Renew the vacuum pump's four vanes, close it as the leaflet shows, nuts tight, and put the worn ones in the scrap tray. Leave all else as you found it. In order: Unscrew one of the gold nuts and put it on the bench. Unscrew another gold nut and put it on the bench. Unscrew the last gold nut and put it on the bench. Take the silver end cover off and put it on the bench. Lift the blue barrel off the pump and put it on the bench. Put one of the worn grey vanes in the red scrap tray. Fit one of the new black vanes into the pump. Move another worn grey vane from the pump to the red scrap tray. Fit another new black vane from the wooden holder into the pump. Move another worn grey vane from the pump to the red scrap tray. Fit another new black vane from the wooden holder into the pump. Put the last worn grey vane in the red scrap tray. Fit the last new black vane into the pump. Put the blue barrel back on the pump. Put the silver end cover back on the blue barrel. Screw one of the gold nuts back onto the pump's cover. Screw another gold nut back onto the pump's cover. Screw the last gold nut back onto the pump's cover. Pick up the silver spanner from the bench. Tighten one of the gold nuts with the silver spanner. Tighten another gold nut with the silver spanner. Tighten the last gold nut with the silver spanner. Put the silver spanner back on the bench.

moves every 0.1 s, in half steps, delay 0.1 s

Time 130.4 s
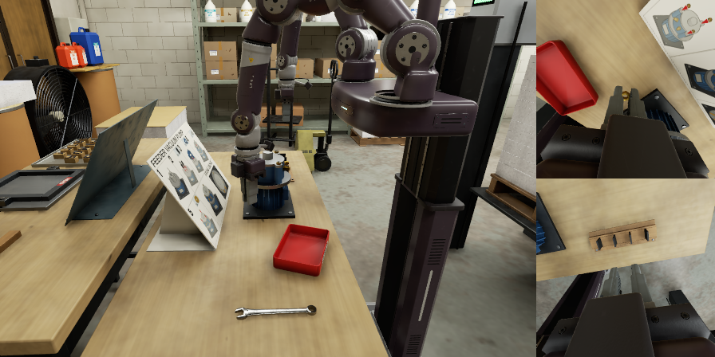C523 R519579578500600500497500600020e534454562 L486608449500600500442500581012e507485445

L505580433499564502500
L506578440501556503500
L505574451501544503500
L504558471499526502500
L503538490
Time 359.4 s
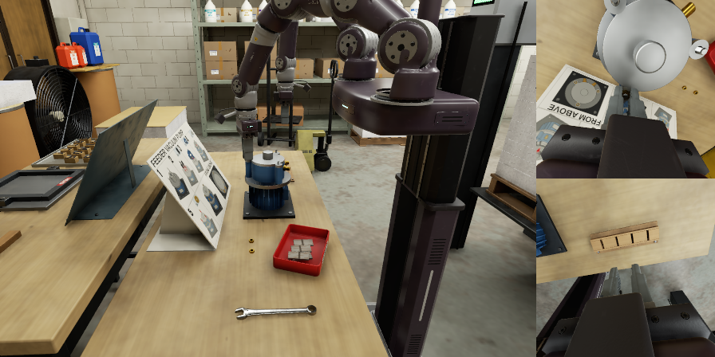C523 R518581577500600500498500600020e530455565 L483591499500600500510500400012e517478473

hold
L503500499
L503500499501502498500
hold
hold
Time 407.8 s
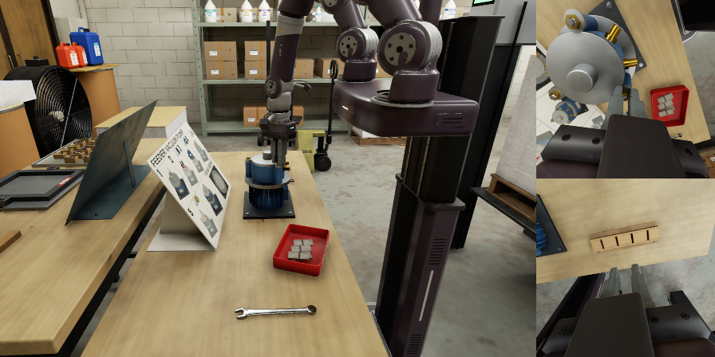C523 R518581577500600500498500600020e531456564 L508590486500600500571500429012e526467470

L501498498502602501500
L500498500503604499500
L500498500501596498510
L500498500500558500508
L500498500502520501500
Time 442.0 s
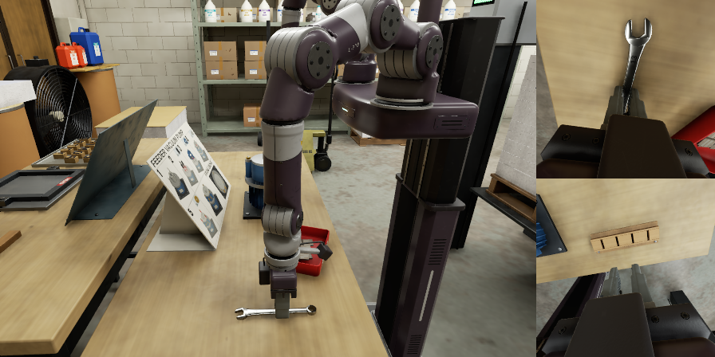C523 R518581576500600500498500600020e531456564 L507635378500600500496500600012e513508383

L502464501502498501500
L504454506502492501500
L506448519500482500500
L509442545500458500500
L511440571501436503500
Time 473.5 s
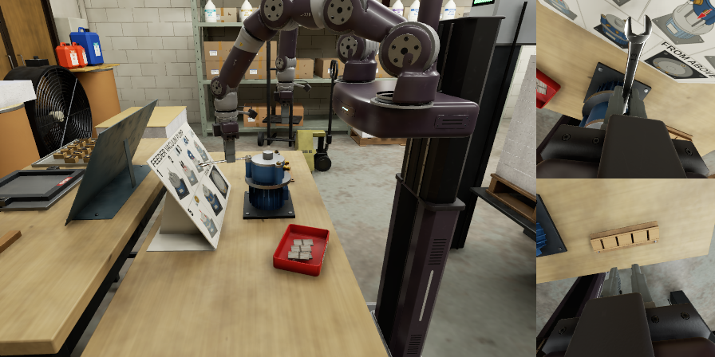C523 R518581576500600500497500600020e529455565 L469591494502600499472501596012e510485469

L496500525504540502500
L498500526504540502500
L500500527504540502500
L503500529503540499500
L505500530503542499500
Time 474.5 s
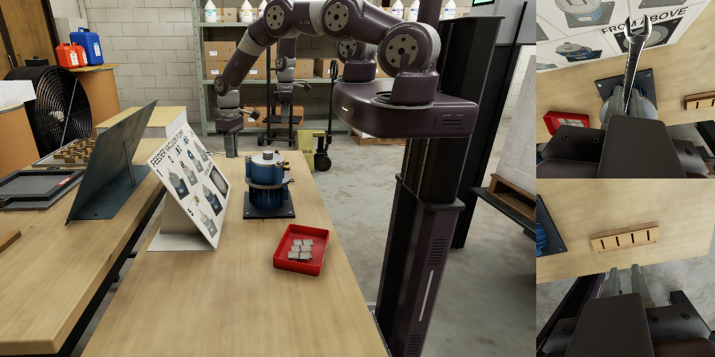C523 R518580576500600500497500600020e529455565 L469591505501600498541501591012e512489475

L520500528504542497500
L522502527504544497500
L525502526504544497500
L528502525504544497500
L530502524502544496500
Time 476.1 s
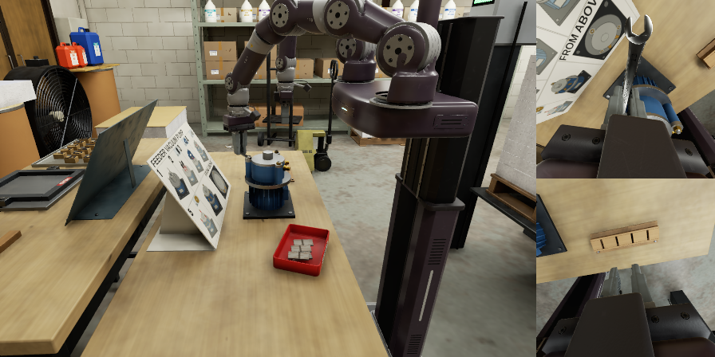C523 R518581577500600500498500600020e530455565 L475591512500600498586501551012e516488479

L499492497
L501488498
L501484498
L501480498
L502474496
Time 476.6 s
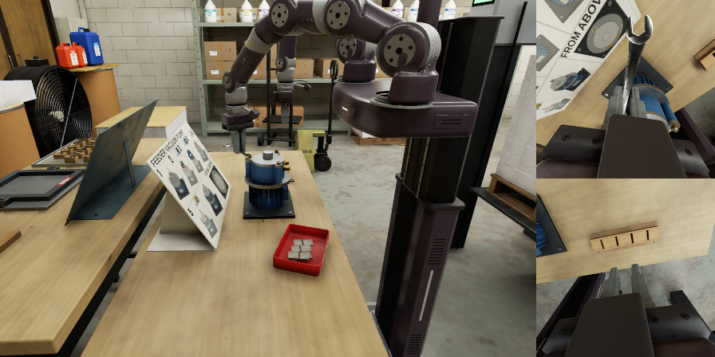C523 R518581577500600500498500600020e530455565 L475589512501600499584500554012e515487478

L504472497
L507474499498496499500
L529482504496474496500
L554492509494450490500
L564498510492440489500
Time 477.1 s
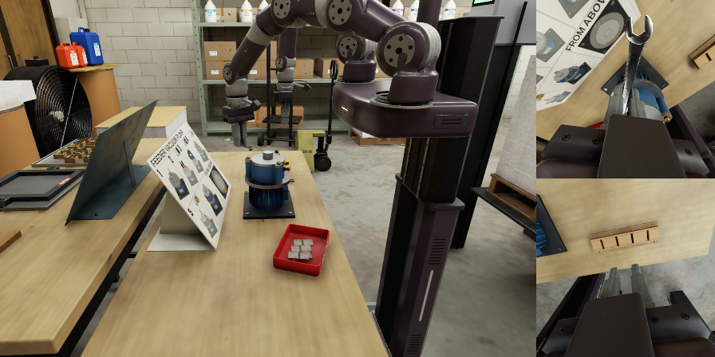C523 R518581577500600500498500600020e529455565 L479583512504600497576499565012e518482479

L564500510490442488500
L549510505491456491500
L532524503494472495500
L516526499499486497500
L505522498
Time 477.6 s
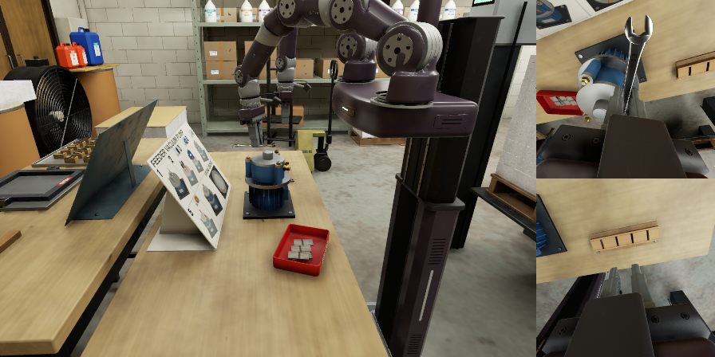C523 R518581577500600500498500600020e529455565 L491586515513599493544500590012e521483482

hold
L501500498
hold
hold
L506500514
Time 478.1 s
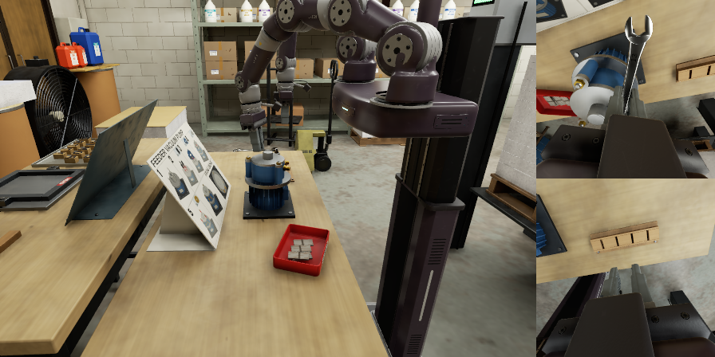C523 R518581577500600500498500600020e529455565 L491589515514599494542500591012e520485482

L508502529
L507504526
L505506516499500502500
L505510507
L504510500
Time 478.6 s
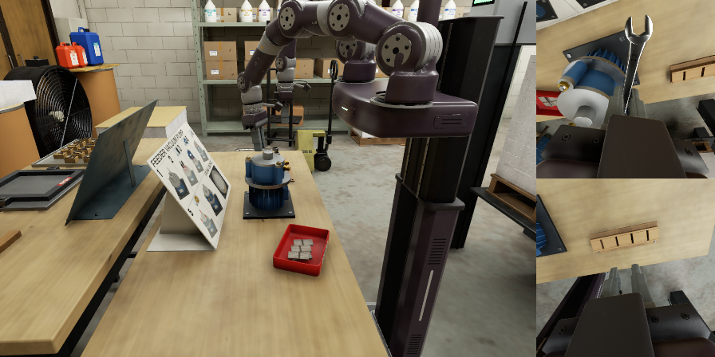C523 R518581577500600500498500600020e529455565 L493591520513599493543501590012e521489485

L504506496502502501500
L507504495502504501500
L509502500500508500500
L512500504500512500500
L510498503502514501500
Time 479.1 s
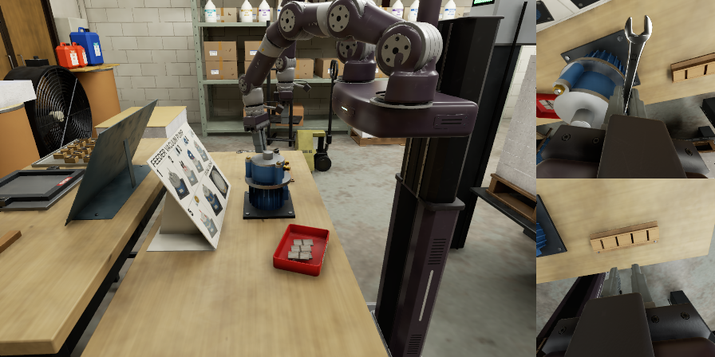C523 R518581577500600500498500600020e529455565 L493592521513599492547500588012e522490486

L509496500503510504500
L505494498506504510500
L504492496510498516500
L503494495509496513500
L504496497505498507500
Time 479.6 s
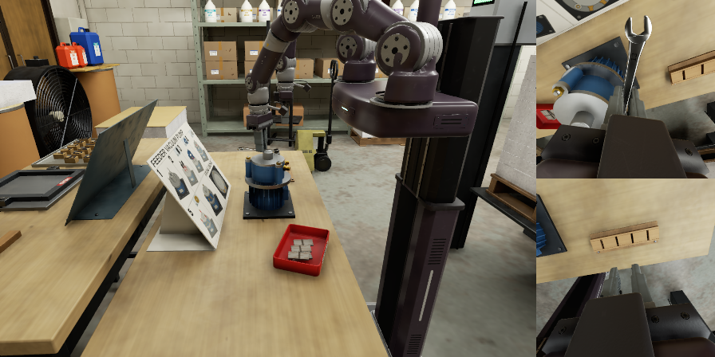C523 R518581577500600500498500600020e529455565 L494591521503600498551500586012e524485486

L506498501501508503500
L509498505499516502500
L510500507500518500500
L510500507500520500500
L513500509500528500500
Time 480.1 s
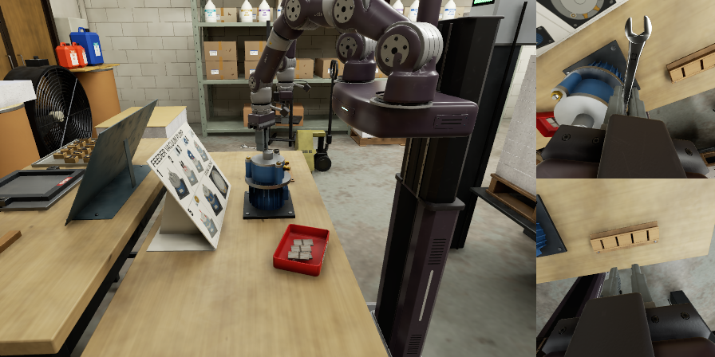C523 R518581577500600500497500600020e529455565 L494591523501600499560500580012e526484486

L518500514500536500500
L521500513501540498500
L521500513501538498500
L523498512501538498500
L524498510501540498500
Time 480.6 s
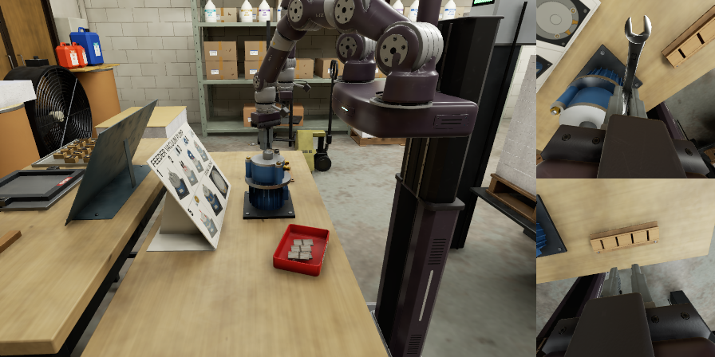C523 R518581577500600500497500600020e529455565 L498591526500600498582501557012e528484488

L527498509501540498500
L528498507499540497500
L529500506499540497500
L529500504499540497500
L530498502499540497500
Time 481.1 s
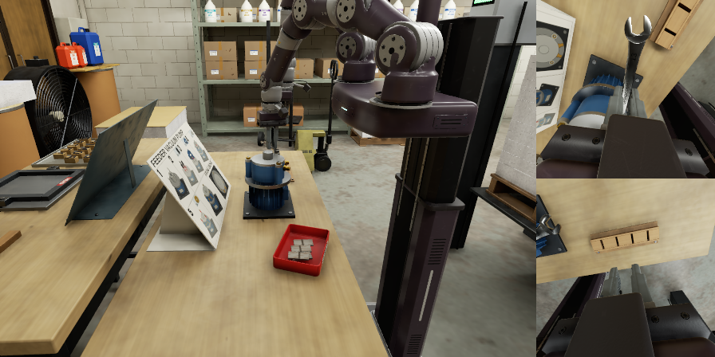C523 R518581577500600500498500600020e529455565 L503591528499600498597501524012e531483490

L531498500499540497500
L532500498499542497500
L533500497499542497500
L534500495499542497500
L534500490497542496500
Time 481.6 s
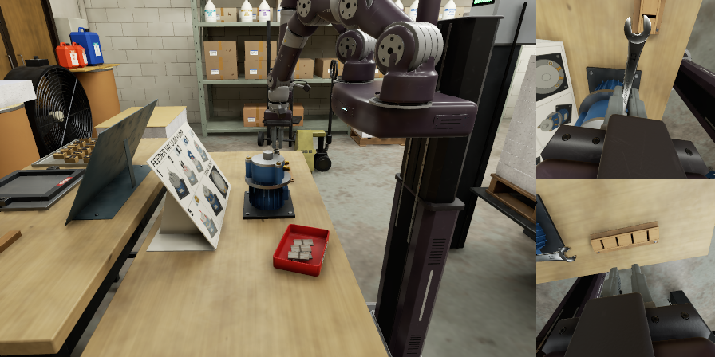C523 R518581577500600500498500600020e529455565 L508591529498600499599502488012e535481491

L535500489497542496500
L534500486497542496500
L535500484496542496500
L534500481496542496500
L534500477496544496500
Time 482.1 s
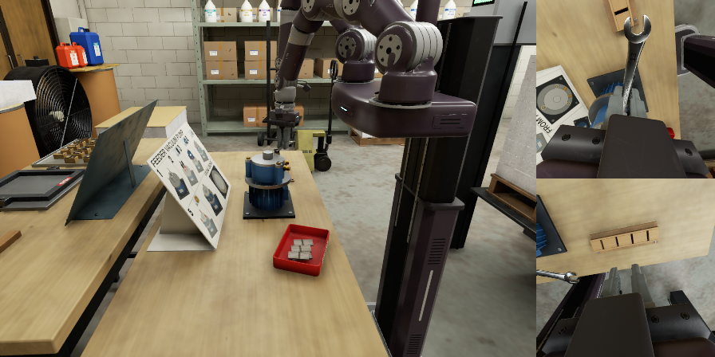C523 R518581577500600500498500600020e530455565 L513591527497600500589503454012e538478491

L535502475494544495500
L532502472494544495500
L531502469494544495500
L531502466493544496500
L529502465493542496500
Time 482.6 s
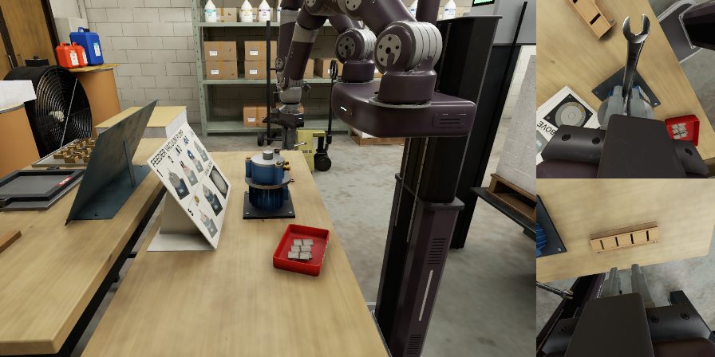C523 R518581577500600500498500600020e530455565 L518591524497600502565504424013e540474490

L524504470493530496500
L519504476
hold
hold
L513504484493502496500
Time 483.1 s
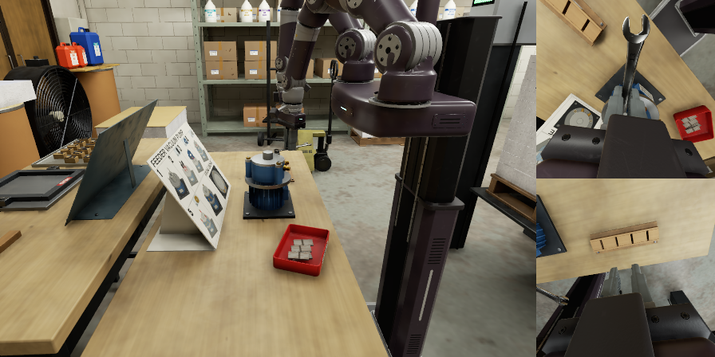C523 R518581577500600500498500600020e530455565 L519591523497600502557504418013e540474489

L507504490493496496500
L503504495493492496500
L498502499496488500500
L498498499498490499500
L501494498
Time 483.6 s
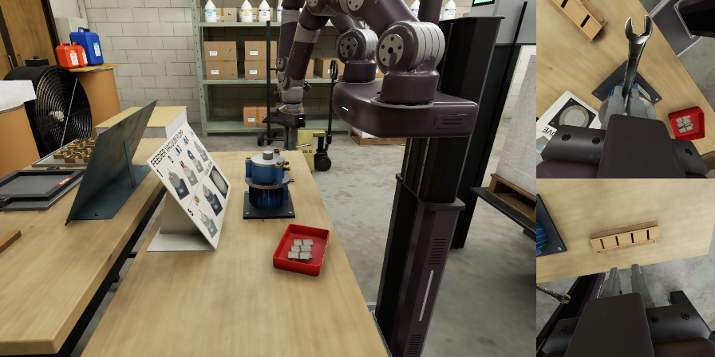C523 R518581577500600500498500600020e529455565 L519591523497600499562501422012e540475490

L502490496
L502486496
L502480496
L501472498
L501470498
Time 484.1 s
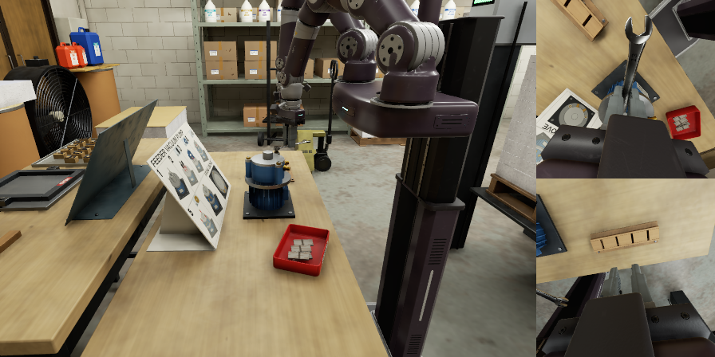C523 R518581577500600500497500600020e529455565 L518587523498600499564500423012e540474489

L502472492500496500500
L498482454500480500500
L496494411500462500500
L493496394500454500500
L495496390500452500500
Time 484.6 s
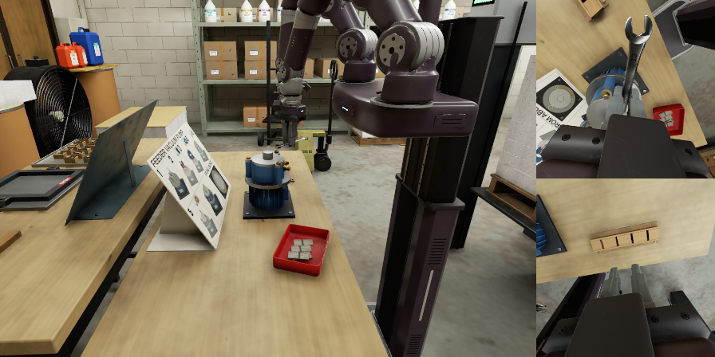C523 R518581577500600500498500600020e529455565 L517583511499600499577501437012e539466483

L495498390499452502500
Re500502500 L496498393497452501500e473478455
L495498394498452499500
L493498394500452500500
L494500392499452502500
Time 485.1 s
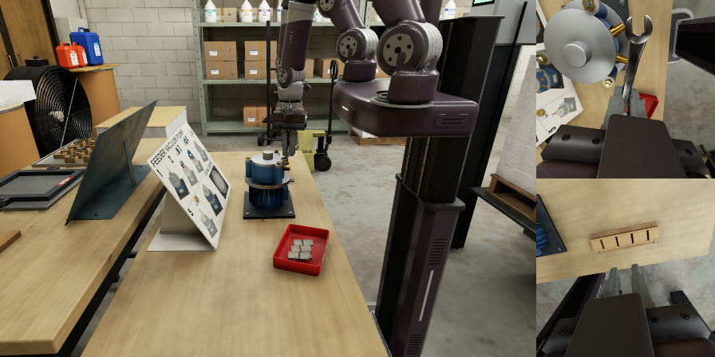C523 R518581577500600500498500600020e529455565 L515583481499600499597501477012e532459470

L495500390499452502500
L496502393500452500500
L494508396498452499500
L493522400498452499500
L492534404500452500500
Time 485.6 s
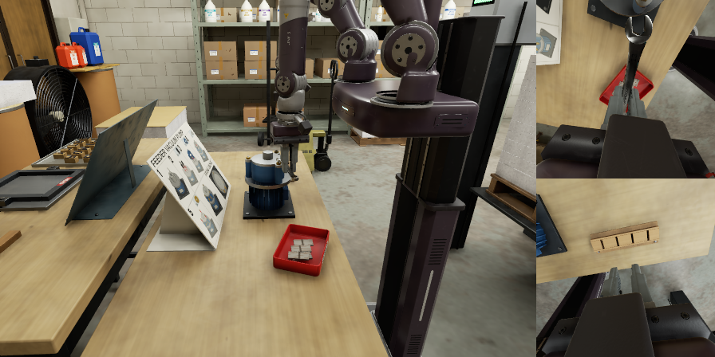C523 R518581577500600500498500600020e529455565 L513585452499600500597501523012e525458451

L492540406499452502500
L492544404497452501500
L492544404497452501500
L492544406499450502500
L490546405500452500500
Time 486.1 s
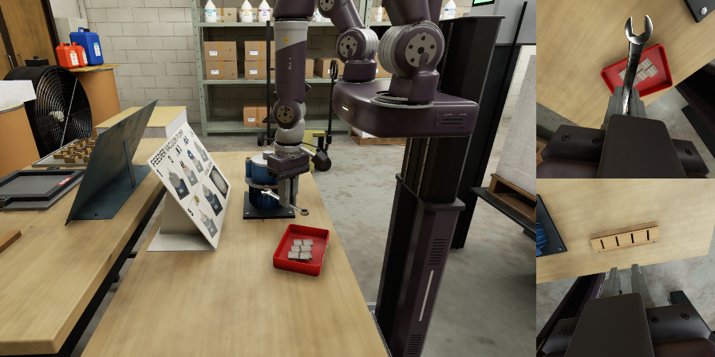C523 R518581577500600500498500600020e530455565 L511598426500600500577500564012e521470429

L490546405498452499500
L488546404497452501500
L491546403497452501500
L491546403497452501500
L488546404499452502500
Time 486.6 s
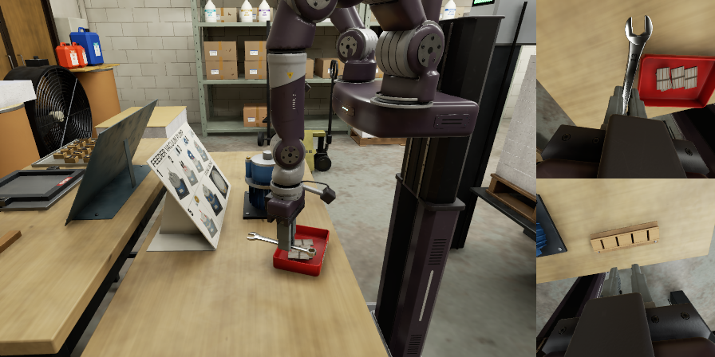C523 R518581576500600500498500600020e530455565 L509613398500600500537500593012e517487402

L490550405500452500500
L489554411498454499500e496558428
L490564432497460501500e497566445
Re499500497 L495568457499470502500e499572466
L497556479499484502500
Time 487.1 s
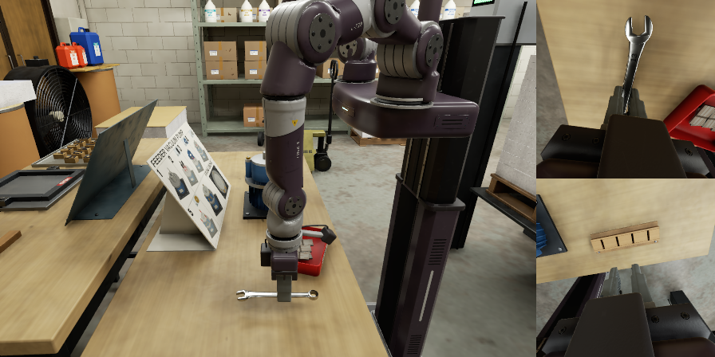C523 R518581576500600500498500600020e530455565 L508628379501600501501499600012e514499385

L497538492
L498520499
hold
L500502500500500500500
hold
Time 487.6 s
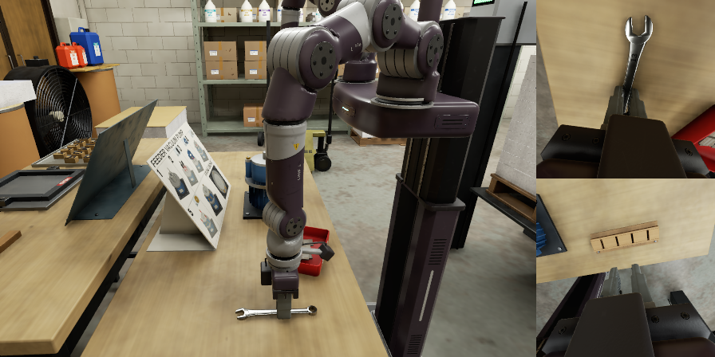C523 R518581577500600500498500600020e530455565 L507635378500600500496500600012e514509383

hold
L503500499
L503500499500500500511
L503500499
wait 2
L503494499
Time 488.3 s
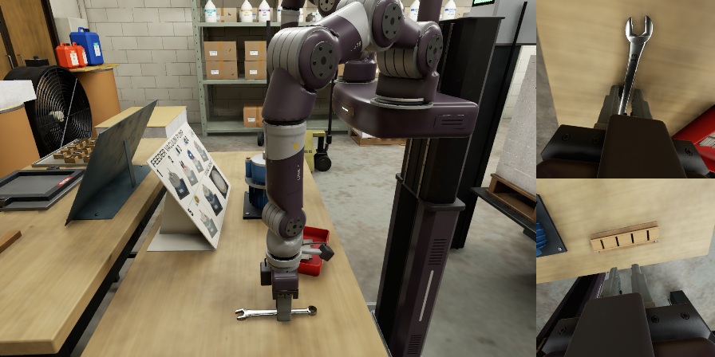C523 R518581576500600500498500600020e530455565 L507635377500600500496500600023e514509383

L503472499
L502446501
L501434503
L501432503
L500432500
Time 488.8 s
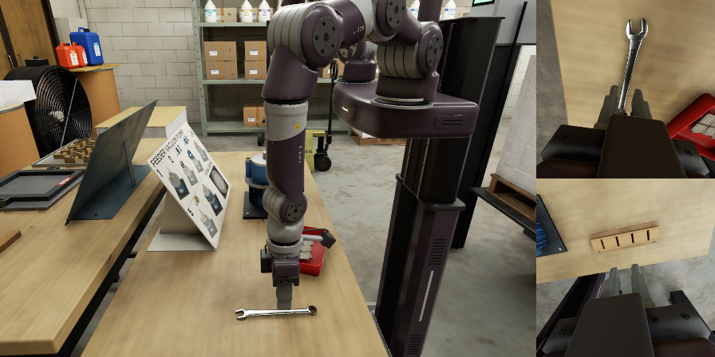C523 R518581576500600500498500600020e530455565 L507625377500600500496500600023e515499383

L500438500
L502462501
L502486501
hold
hold
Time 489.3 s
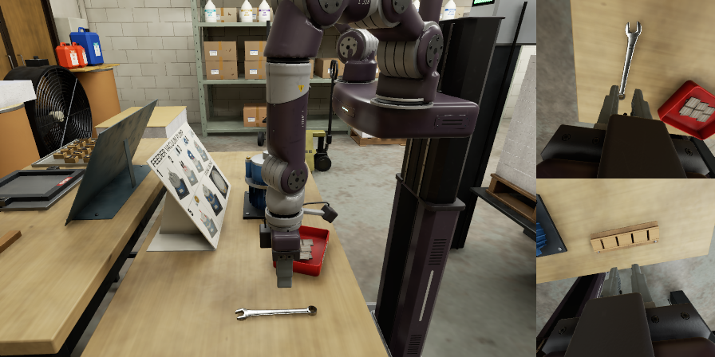C523 R518581576500600500498500600020e530455565 L507613378500600500496500600023e516487385

hold
hold
hold
L501498503
hold
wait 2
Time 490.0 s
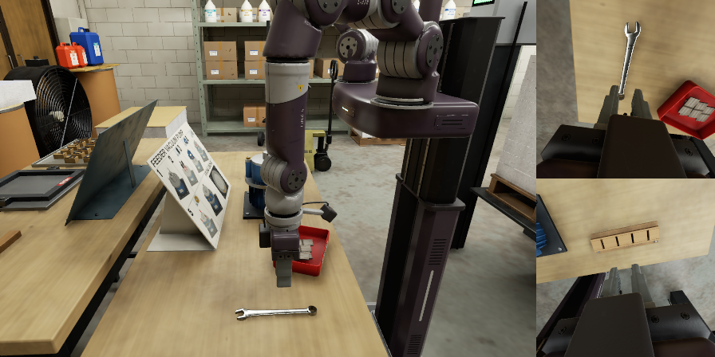C523 R518581576500600500498500600020e530455565 L507613378500600500496500600023e516487385

hold
hold
hold
hold
hold
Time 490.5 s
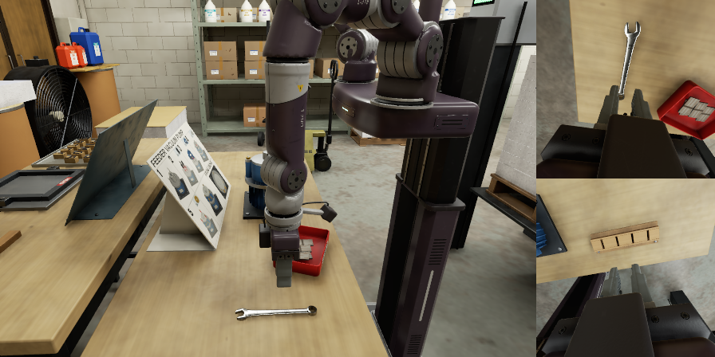C523 R518581576500600500498500600020e530455565 L507613378500600500496500600023e516487385

hold
hold
hold
hold
hold
